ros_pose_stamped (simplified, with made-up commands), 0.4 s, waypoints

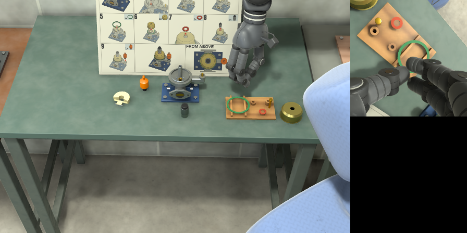R 680 -86 98, -22 15 -97, -35 91 22, 0, tips 0 -10 176, 15 6 177, -15 9 178. Base. Camera -232 378 1070, 64 -18 -75, -28 -96 -1
pose: {position: {x: 0.6795, y: -0.0859, z: 0.0984}, orientation: {x: 0.188, y: -0.973, z: -0.093, w: 0.094}}
gripper: {position: 0.0000}
thumb: {thumb_x: 0.0000, thumb_y: -0.0101, thumb_z: 0.1758}
index: {index_x: 0.0152, index_y: 0.0057, index_z: 0.1770}
middle: {middle_x: -0.0152, middle_y: 0.0092, middle_z: 0.1782}
base: {forward: 0.0000, left: 0.0000, turn_left: 0.000}

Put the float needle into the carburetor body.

pose: {position: {x: 0.7264, y: 0.0375, z: 0.1430}, orientation: {x: 0.168, y: -0.977, z: -0.096, w: 0.090}}
gripper: {position: 0.0002}
thumb: {thumb_x: 0.0000, thumb_y: -0.0069, thumb_z: 0.1745}
index: {index_x: 0.0152, index_y: 0.0052, index_z: 0.1769}
middle: {middle_x: -0.0152, middle_y: 0.0057, middle_z: 0.1765}
